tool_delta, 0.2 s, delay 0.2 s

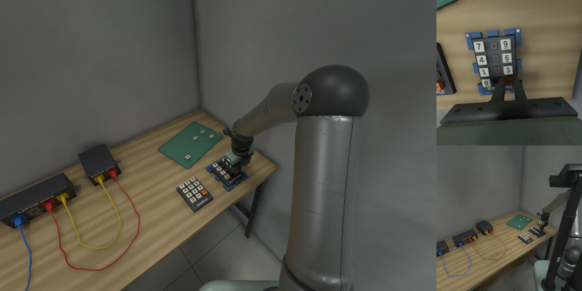R 75 646 512, -4 100 6, 77 0 64, 18. Base. Head 0 45. Camera 683, 0 71 71, 100 0 0

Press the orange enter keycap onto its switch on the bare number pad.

R500500500500500500519 B500500500 E501499
